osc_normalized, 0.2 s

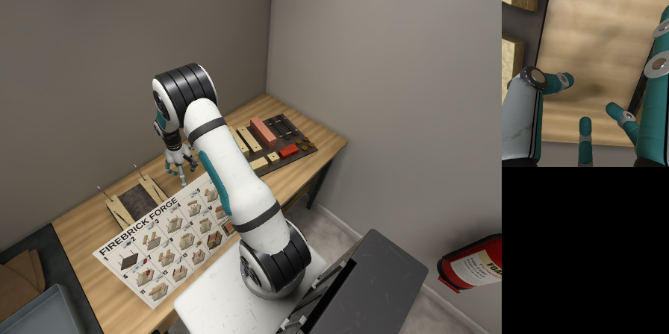R 631 -77 100, 0 0 -100, 74 67 0, 58, tips 0 -37 147, 110 -36 131, 22 30 146, -22 30 147, -112 -37 129. Base. Camera -3 134 900, 43 -43 -80, -70 -71 0

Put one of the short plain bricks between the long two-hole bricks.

[-0.148, -0.228, 0.022, -0.005, 0.007, -0.395, 0.27, 0.000, 0.000, 0.000, 0.000, 0.000, 0.000, 0.000, 0.000, 0.000, 0.000, 0.000, 0.000, 0.000, 0.000, 0.000, 0.000, 0.000, 0.000]
